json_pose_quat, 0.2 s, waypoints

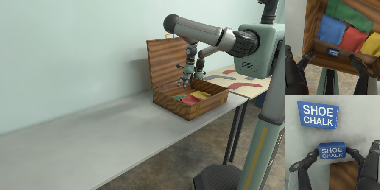R 633 -309 22, 0 4 -100, -100 9 1, 68, tips 0 -44 145, 23 101 130, 0 41 146, -23 103 129. L 422 132 206, 0 0 -100, 25 -97 0, 90, tips 0 55 145, 23 -103 129, 0 -53 147, -23 -102 129. Base. Camera -362 1212 684, 70 -59 -41, -64 -77 2
{"right": {"position": [0.633, -0.309, 0.022], "rotation": [0.013, -0.675, 0.737, 0.016], "gripper": 0.068, "thumb": [0.000, -0.044, 0.145], "index": [0.023, 0.101, 0.130], "middle": [0.000, 0.041, 0.146], "ring": [-0.023, 0.103, 0.129]}, "left": {"position": [0.422, 0.132, 0.206], "rotation": [0.000, -0.992, -0.124, 0.002], "gripper": 0.090, "thumb": [0.000, 0.055, 0.145], "index": [0.023, -0.103, 0.129], "middle": [0.000, -0.053, 0.147], "ring": [-0.023, -0.102, 0.129]}, "base": [0.000, 0.000, 0.000]}

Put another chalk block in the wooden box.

{"right": {"gripper": 0.066, "thumb": [0.000, -0.046, 0.145], "middle": [0.000, 0.034, 0.146], "ring": [-0.023, 0.100, 0.131]}, "left": {"position": [0.422, 0.131, 0.206], "ring": [-0.023, -0.103, 0.129]}}
